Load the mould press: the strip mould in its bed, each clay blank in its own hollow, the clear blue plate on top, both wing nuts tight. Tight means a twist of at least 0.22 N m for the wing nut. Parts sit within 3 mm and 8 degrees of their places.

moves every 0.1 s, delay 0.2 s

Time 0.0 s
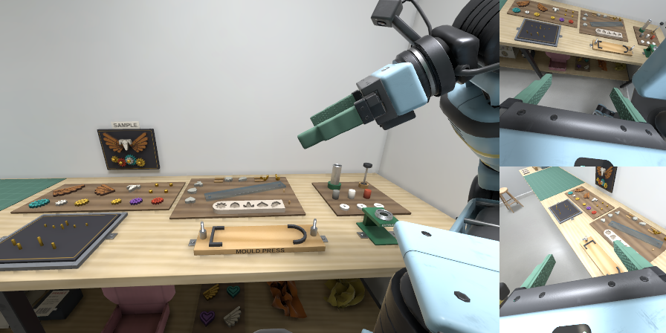C520 R521517324425554538539490591110e609547319 L439514237506564577600500492110e406537152 E435520

hold
R500498500 L500498500
R501494500e502494498 L501494500e501494500
R501488499e504488497 L501488499e502488499
R501483499e504482497 L501482499e503484499
R500479499e503478498 L500479499e504481500
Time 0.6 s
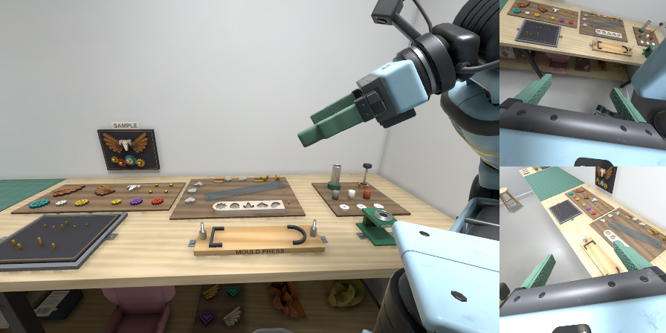C520 R521517325425554538539490591110e610546319 L439514237506564577600500492110e406537152 E435520

R500480500e503479499 L500480500e503482500
R500480500500500501500e503480499 L500480500500500501500e503481500
R500479500e503479499 L501479500e503480499
R500479500e502478499 L501479500e503480498
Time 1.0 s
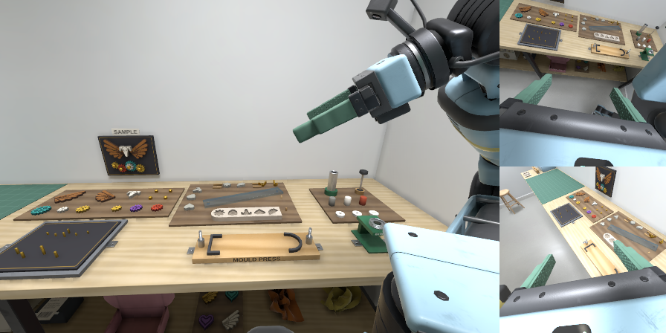C520 R519516325425554538539490591110e609545319 L437513238506564577600501492110e405537153 E435520

R500481500e502479500 L500481501e503482498
R500481500e502480500 L499481501e503482498
R500480500e502479500 L500480500e503481498
R500480500e502478500 L500480499e503481498
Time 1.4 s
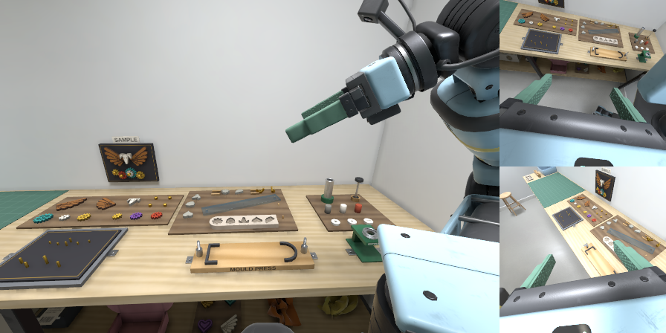C520 R517516326425554538539491591110e607544320 L435513239506564577600501492110e404537154 E435520

R500477500e502476500 L500477500e503479499
R500477500e502476500 L500477500e503478499
R500478500e502477500 L500478500e503479498
R500479500e502477500 L500478500e503479498
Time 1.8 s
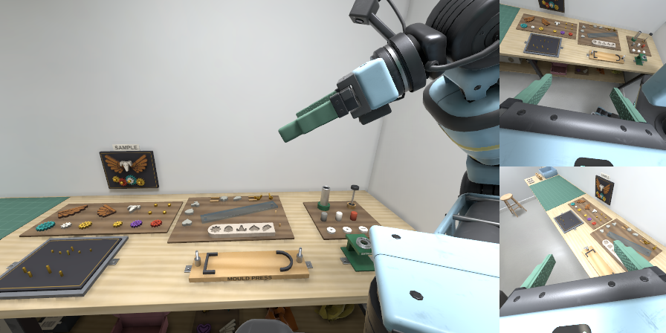C520 R515516327425554538539491591110e606544321 L433513240506564577600501492110e403537154 E435520

R500478500e502477499 L500478500e504478498
R500481500e502480499 L500481500e503481498
R500483500e502482500 L500483500e503484498
R500483500e502482500 L500483500e503484497
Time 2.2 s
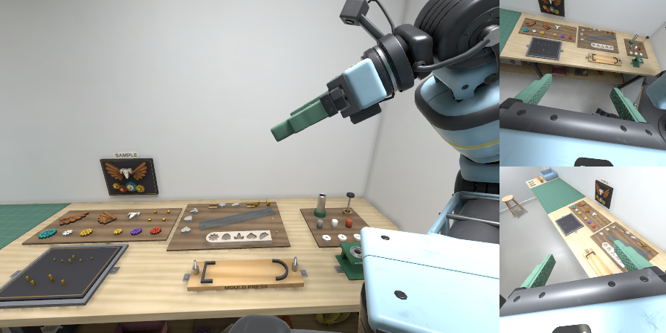C520 R512516328425554538539491591110e604543321 L430512241506564577600501492110e402537155 E435520

R500483500e503481500 L500483500e503484497
R499484500e504481500 L499485500e503484496
R499488501e504481500 L499488501e504485494
R498494501500500499500e503487500 L498494501500500499500
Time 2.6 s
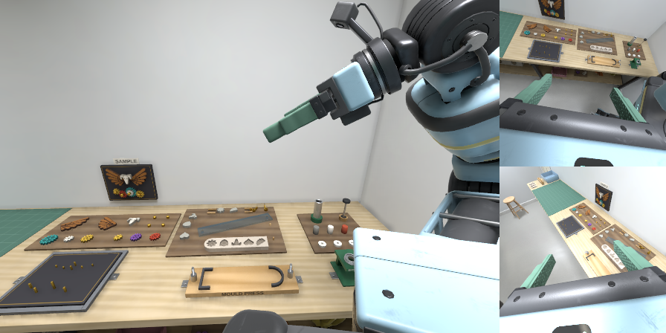C520 R509517330425554538539491591110e602544323 L427514242506564577600501492110e401539155 E435520

R498498501e501494499 L498500501
hold
hold
hold
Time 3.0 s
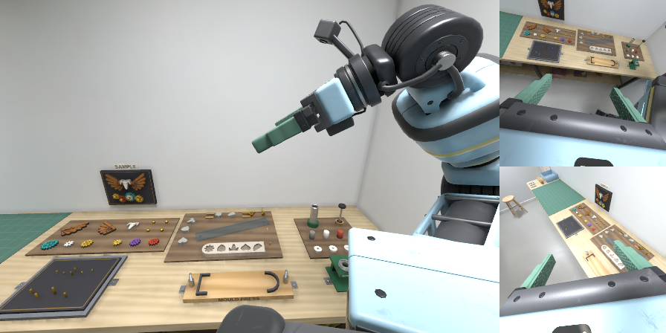C520 R507520331425554538539490591110e601544323 L424518244506564577600500492110e400541155 E435520

hold
B501500499
B504500493
B510499483
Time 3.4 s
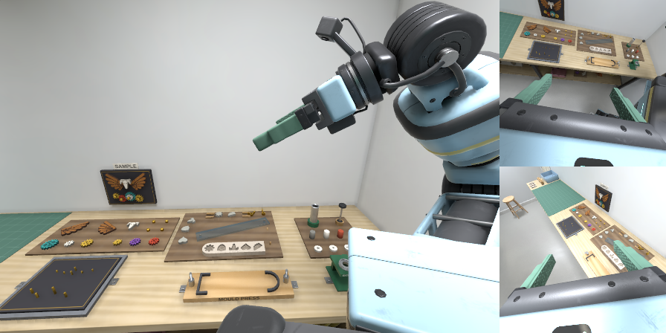C520 R507520331425554538539490591110e601544323 L425517244506564577600500492110e399541155 E435520

B517498471
B523497461
B529496451
B533495443
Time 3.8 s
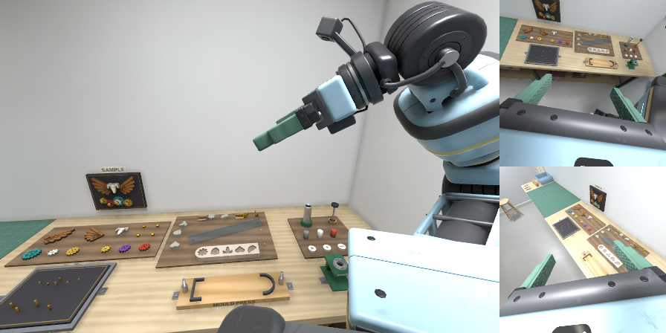C520 R507520331425554538539490591110e601544324 L425517244506563577600500492110e399541155 E435520

B537494436
B540493430
B543493425
B545492422
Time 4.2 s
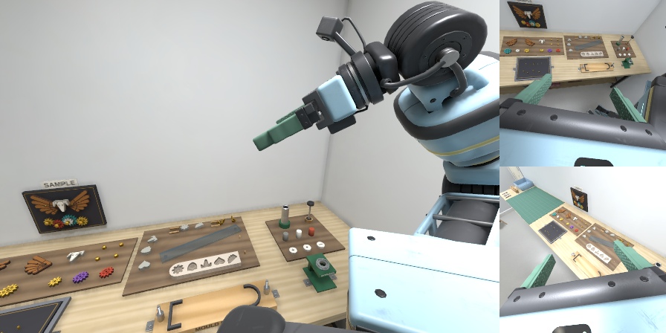C520 R507520331425554538539490591110e601544324 L425517244506563577600500492110e399541155 E435520

B546492421
B545492422
B544493423
B542493427
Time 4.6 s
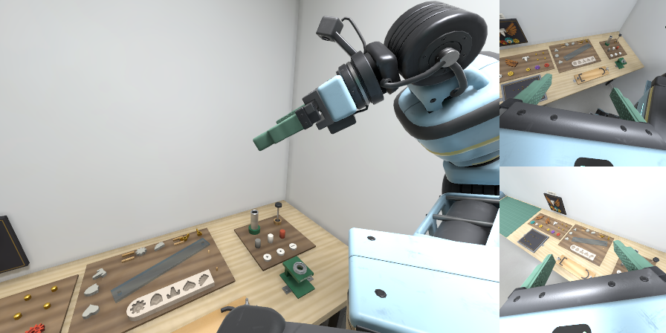C520 R507520331425554538539490591110e602544323 L425517244506564577600500492110e400541155 E435520

B540493431
B537494437
B533495444
B527496454
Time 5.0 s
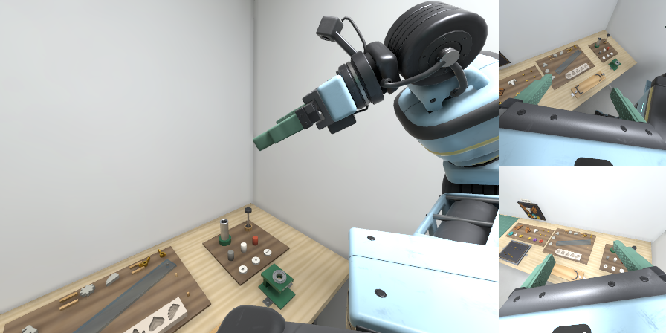C520 R507520331425554538539490591110e602544323 L425517244506564577600500492110e400541155 E435520

B521497462
B515499473
B509499484
hold
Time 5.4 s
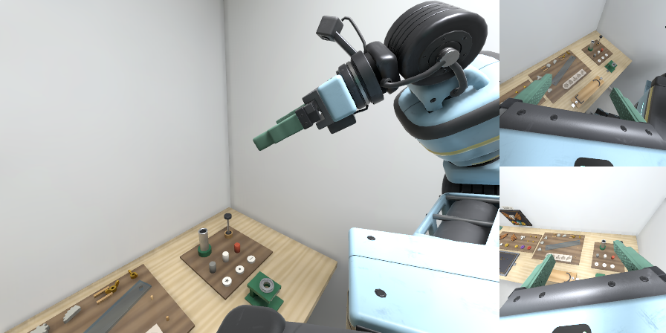C520 R507520331425554538539490591110e601544324 L425517244506564577600500492110e401541153 E435520

hold
hold
hold
hold
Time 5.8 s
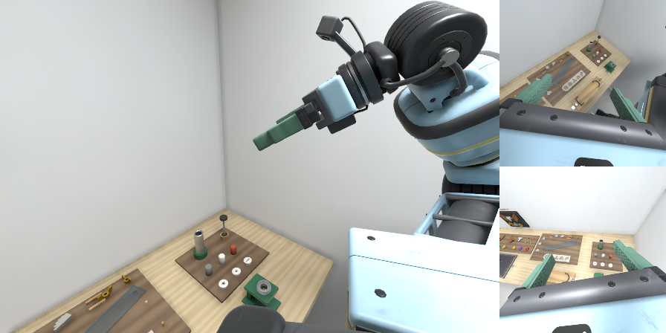C520 R507520331425554538539490591110e601544323 L425517244506563577600500492110e399541155 E435520

hold
hold
hold
E504502
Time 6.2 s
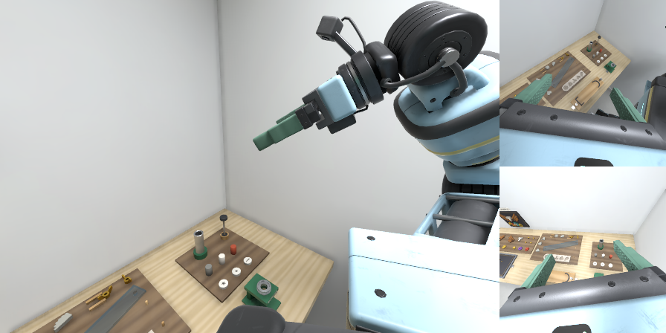C520 R507520331425554538539490591110e601544323 L425517244506563577600500492110e400541155 E435520

E522512
E552530
E586549
E614566
E631575
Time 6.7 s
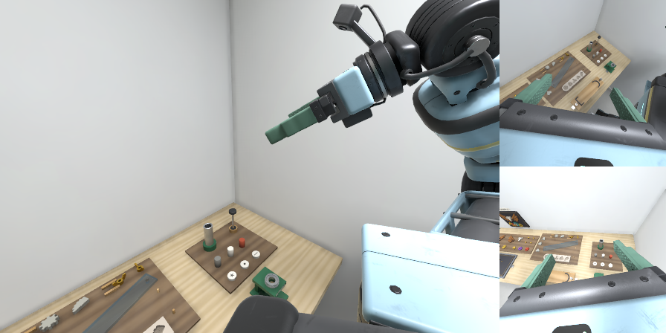C524 R520518329430554547550490586110e613542310 L428515252516563576598500480110e392539167 E442524

E634577
E622570
E596555
E560534
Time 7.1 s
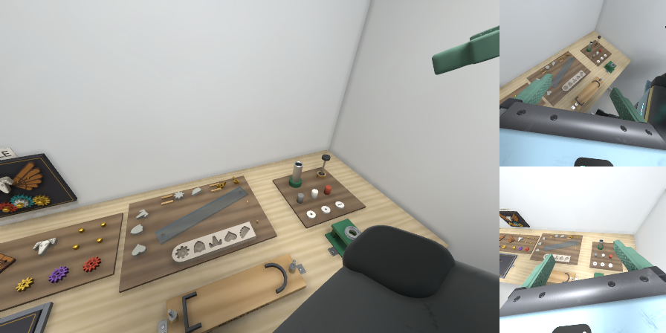C540 R566510308460554574584490553110e640535249 L449508282548563560578500437110e378532223 E469540

hold
hold
hold
hold
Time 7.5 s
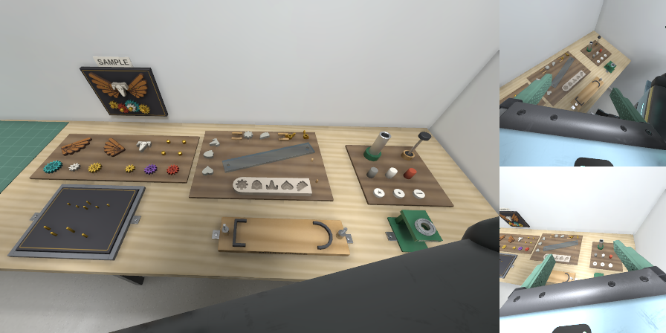C551 R591506283486554583597490522110e640530202 L471503297566563541553500415110e385527265 E488551

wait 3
R499501501
R495502502499497502500
R489503505498494504500
R484505507497492507500e502500508
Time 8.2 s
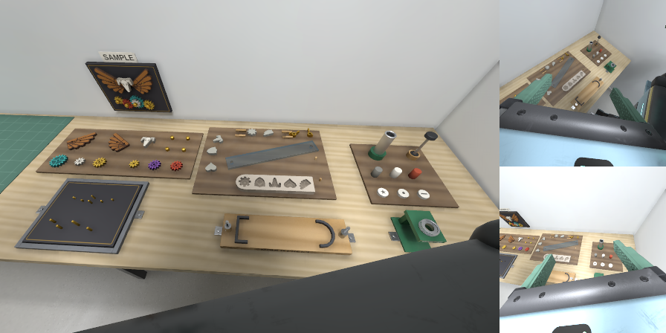C551 R590506283485554582597491523110e641530202 L472503298566563540552500415110e385527266 E489551

R478506509496489509500e503500511
R472507509495487512500e504501516
R467507510493485515500e505502521
R463506510491483517500e506503525
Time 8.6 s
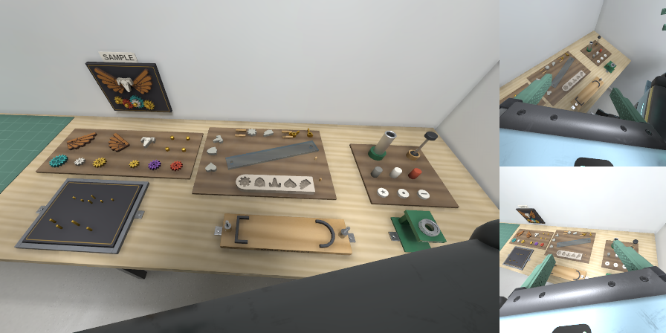C551 R581508286465556575592506538110e642531208 L472503298566563540552500415110e385527266 E489551

R459503508490481520500e505503528
R457500507489481524500e504505530
R456498507486481527500e504507533
R456494507484482529500
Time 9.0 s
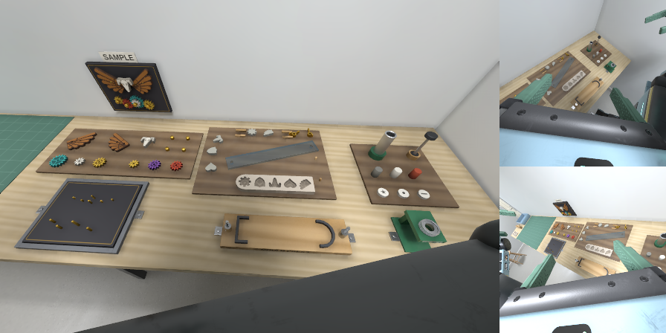C551 R564510290432550553573538557110e644532219 L472503298566564540552500415110e385527266 E489551

R458490510481484531500
R461488514477487532500
R464487521473489533500
R467490529470492533500
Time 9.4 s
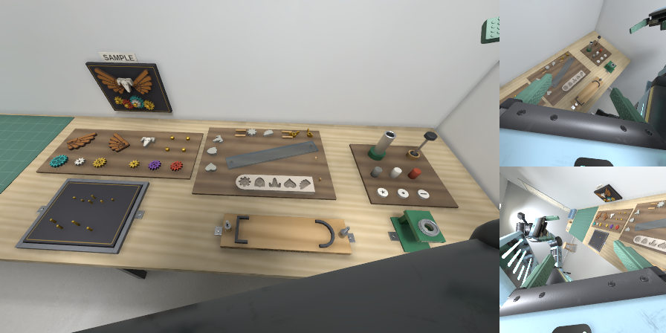C551 R546506294405522523531579553110e645535236 L472503298566564540552500415110e385527266 E489551

R470497538466496531500
R470508546462499528500
R468522553458501524500e485517544
R466539557455504519500e482517541
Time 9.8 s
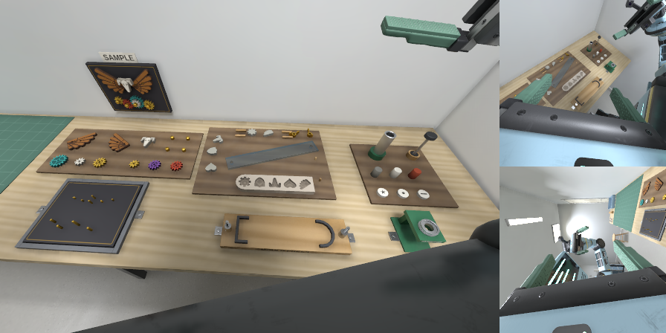C551 R532505310402485514485599506110e640542256 L472503298566564540552500415110e385527266 E489551

R461558558451507513500e477517542
R461569554454509506500e475516539
R466569551461512499500e475512535
R471567548468515493500e474507533
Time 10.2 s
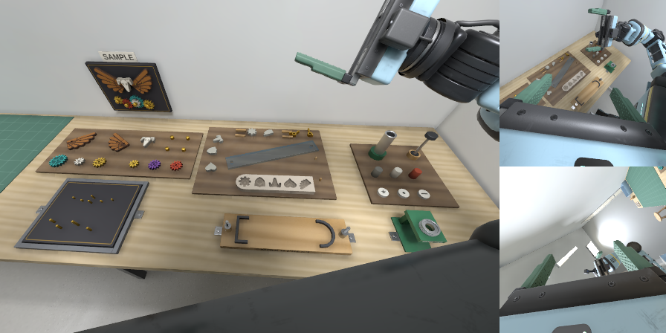C551 R518523331408479533465580452110e634547270 L472503297566563540552500415110e385527266 E489551

R474568542471515487500e472502532
R478570533474513483500
R481574520475511479500
R486573510477509476500
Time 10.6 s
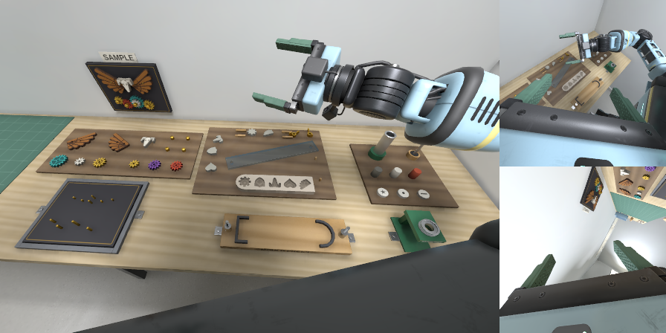C551 R504558352418517554461552424110e618551288 L472503298566564540552500415110e385527266 E489551

R491571501478506473500
R497565495480504472500
R503558489481503472500
R509550484483501472500
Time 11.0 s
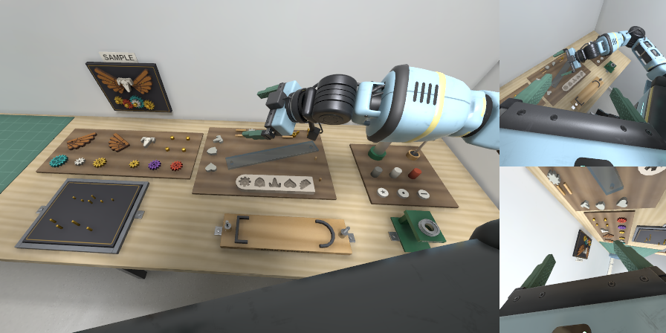C551 R500585354435557550469540414110e608548296 L472503298566564540552500415110e385527266 E489551

R513541481484500472500e469486515
R517534479485499473500e470483513
R519525480486499474500e473485510
R520519480487499476500e475486508
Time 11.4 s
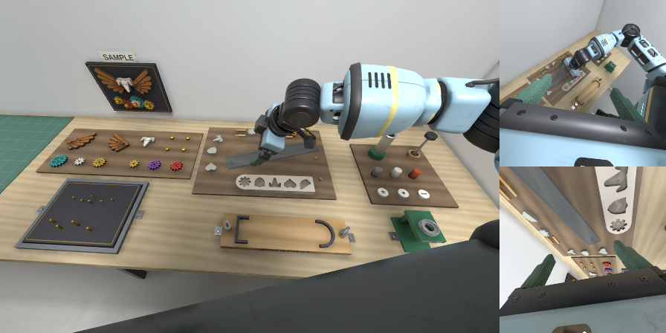C551 R505607346470591530483526405110e593542305 L472503298566564540552500415110e385527266 E489551

R520512482488498478500e475487507
R519507484489498480500e479489505
R517503485491499482500e480490504
R515501487492499485500e483491503
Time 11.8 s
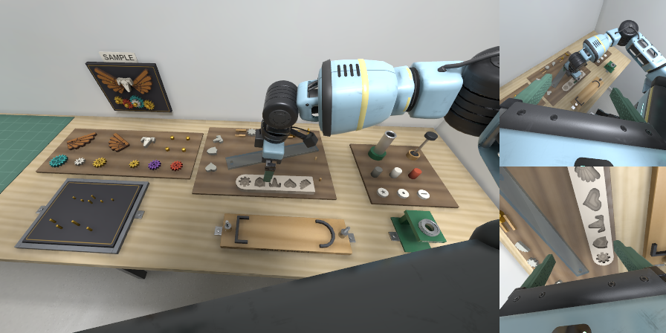C551 R513613338502599512492512401110e583536308 L472503298566564540552500415110e385527266 E489551

R513499489493499488500e486492502
R511498492494499490500e490493501
R508498494496499492500
R505498496497500494500
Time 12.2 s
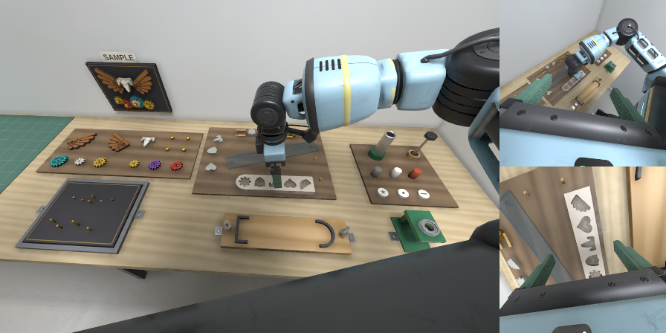C551 R519613333521598502495503400110e577533309 L472503298566563540552500415110e385527266 E489551

R502498498
hold
hold
hold
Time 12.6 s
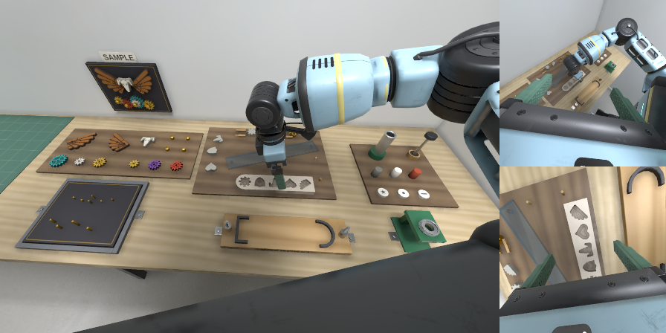C551 R521612332526597499495500400110e575532309 L472503298566563540552500415110e385527266 E489551

R499508499500500500460
R497517499500500500460
R497523499500500501467
R497524500
R499521500e495508501
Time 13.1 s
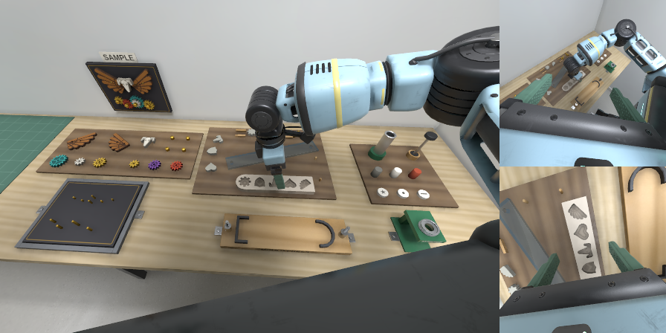C551 R520617332526597499495500400079e574536310 L472503298566563540552500415110e385527266 E489551

R499516499
R499508500
hold
hold
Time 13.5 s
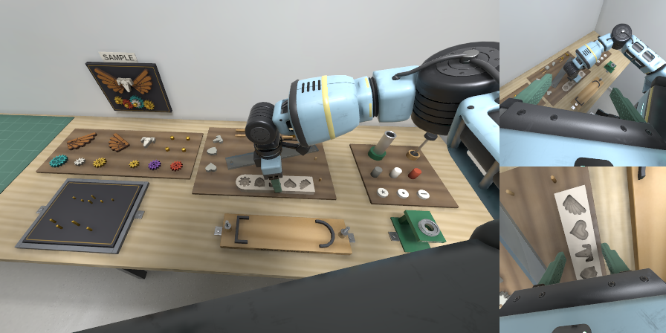C551 R519625331525597499495500400067e572539310 L472503298566563540552500415110e385527266 E489551

hold
R501502500
R501504500
R500509500499500500500
R500512500
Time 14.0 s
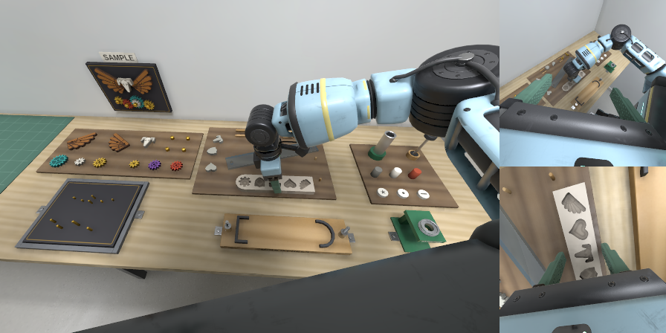C551 R519626332525597499495500400067e572540310 L472503298566563540552500415110e385527266 E489551

R500511500
R500507500
hold
hold
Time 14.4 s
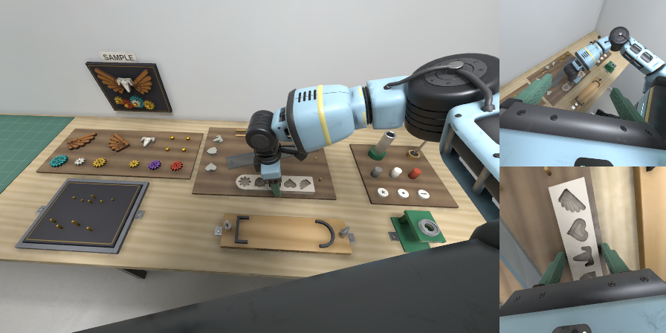C551 R519630332525597498495499400067e571543310 L472503298566564540552500415110e385527266 E489551

R500500500500500500484
hold
hold
hold
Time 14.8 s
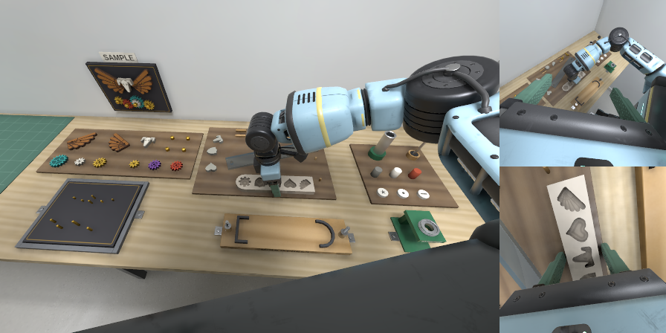C551 R519631332525597498495499400056e571543310 L472503298566563540552500415110e385527266 E489551

hold
R500500500500500500496
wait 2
R500488500500499500504
R500477499500496500500
R500474500500487500500
R501479499500478500500e507482498
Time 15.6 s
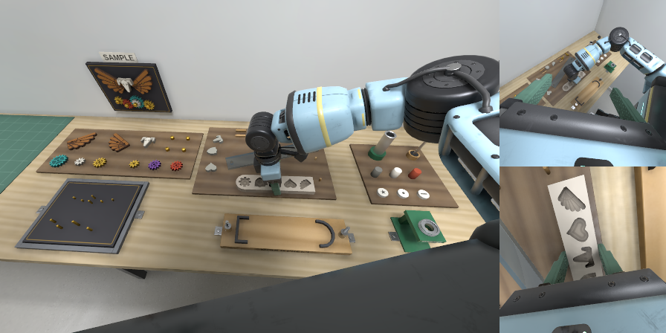C551 R519627332525597499497499400054e572540310 L472503298566564540552500415110e385527266 E489551

R501481498500473500500
R501483496500473499500
R502486494500473499500
R502488493500473500500
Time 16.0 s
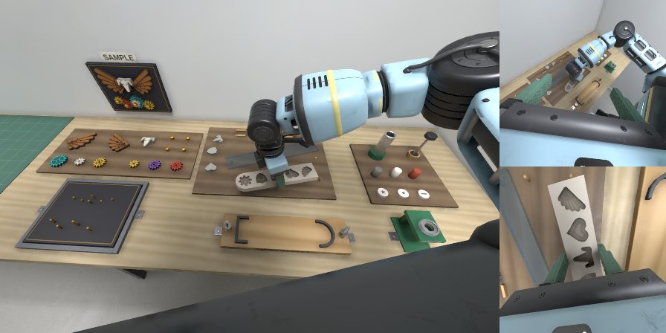C551 R520619331524597507530500404054e576534309 L472503298566563540552500415110e385527266 E489551

R502490493500472500500
R502492492500472500500e512490496
R502493491500473500500e511491496
R502494490499473500500e514492495
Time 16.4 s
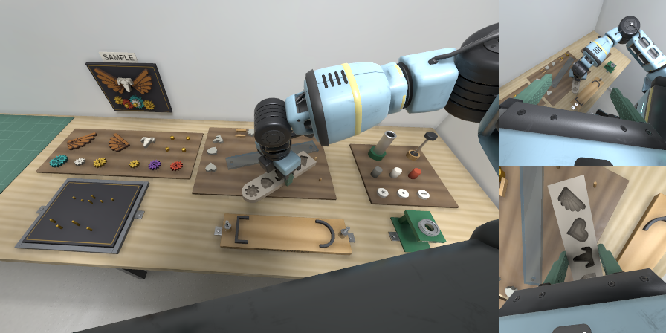C551 R521614328520597515561500421054e580531308 L472503298566563540552500415110e385527266 E489551

R502495489500473500500
R502496489500473500500
R502500489499473499500
R502497490500473500500
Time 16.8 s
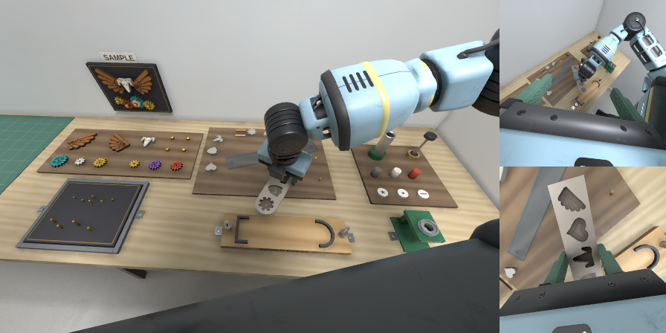C551 R521612324511597523590500457054e587528306 L472503298566563540552500415110e385527266 E489551

R502498489500472500500
R502499488500472500500e513497494
R502499488500472500500e514495493
R502499488500473500500e515496493
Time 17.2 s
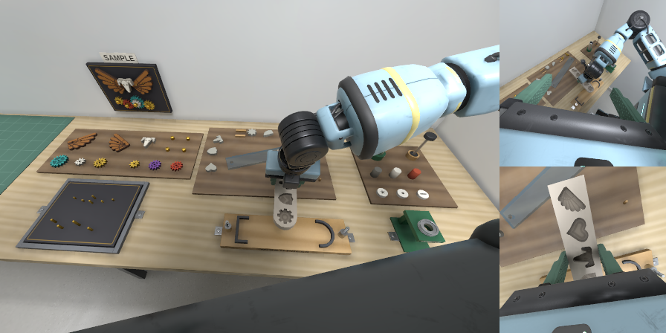C551 R522612319501597525600500498054e593527303 L472503298566563540552500415110e385527266 E489551

R501498489500473500500
R502502487500472500500
R502499487500472500500
R503500486500473500500
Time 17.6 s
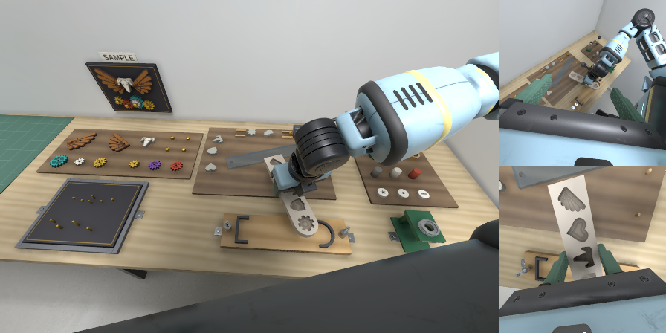C551 R523611313490597524592500538054e600526300 L472503298566564540552500415110e385527266 E489551

R503500486500473500500
R503500485500472500500e511497493
R503501485500472500500e509497494
R503501484499472500500e509499494
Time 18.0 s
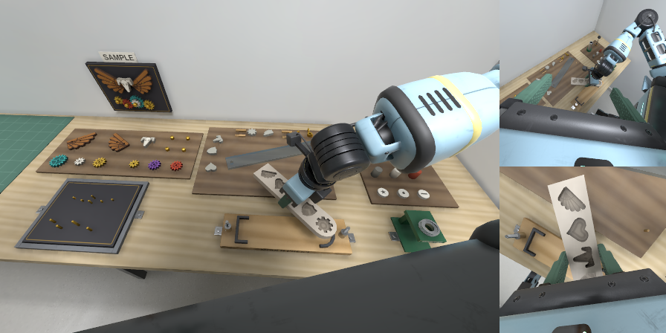C551 R524611307481597518569500572054e605526297 L472503298566563540552500415110e385527266 E489551

R504503483499472500500e508501495
R505504483500472500500e508501495
R505506482500473500500e506502497
R505509482500475500500e504503498
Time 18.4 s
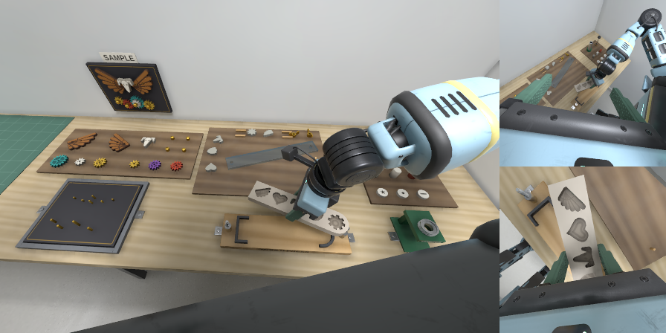C551 R526613301475597508533500594054e609526294 L472503298566563540552500415110e385527266 E489551

R505515486500485500500e502507500
R503519491
R502513495
R500505498500500500500
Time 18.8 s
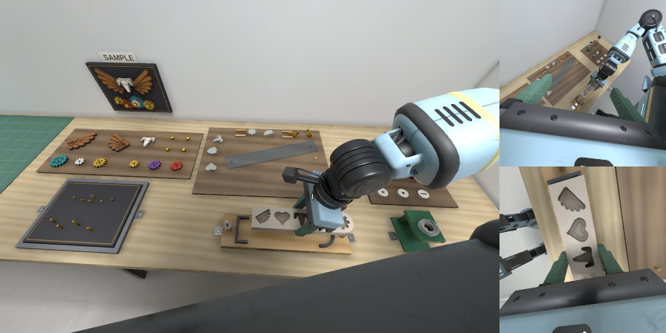C551 R528617294474597501505500600054e610528294 L472503298566564540552500415110e385527266 E489551

hold
hold
R502491504500500502500
R503485506500500504500e515499488
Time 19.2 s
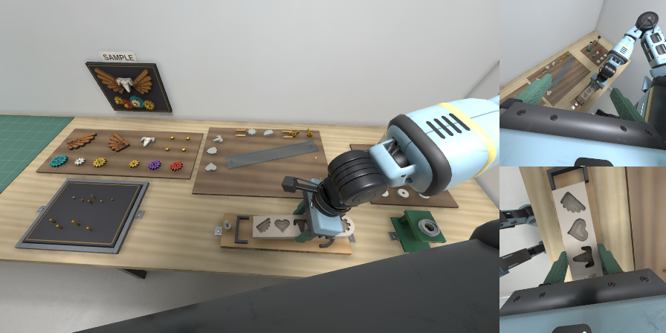C551 R528620293475597501505500600054e609529295 L472503298566563540552500415110e385527266 E489551

R500491501501501508500e524514484
R498503495501501511500e525522484
R498512495501501509500e513517491
R499517497e501511500
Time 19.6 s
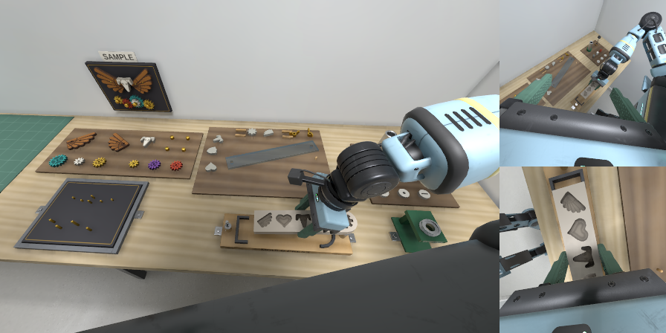C551 R528616294467594502505500600054e618533289 L472503297566563540552500415110e385526266 E489551

R499513499e499508502
hold
hold
hold
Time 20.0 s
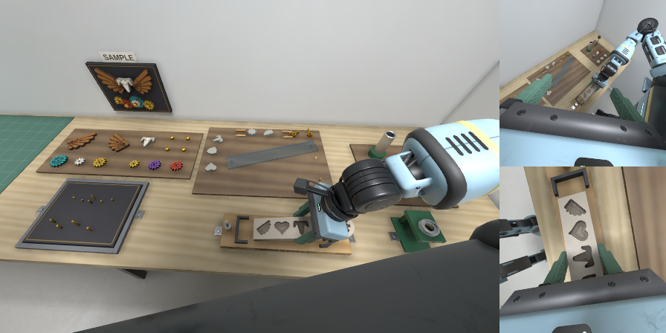C551 R528621292462592502506500600054e618536289 L472503298566563540552500415110e385527266 E489551

R503494504500500502500e502491496
R505488506500499504500e499470496
R504487505501500508500e499464494 Le499500500
R499491500501501512500e507484489
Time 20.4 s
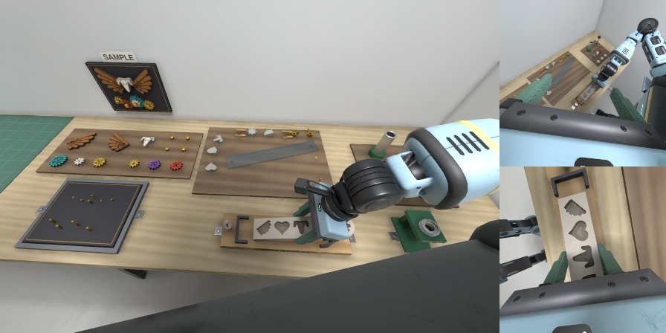C551 R528620293460591503506500600054e618531288 L472503298566563540552500415110e385527266 E489551

R498496497501500509500
R499499498
hold
hold
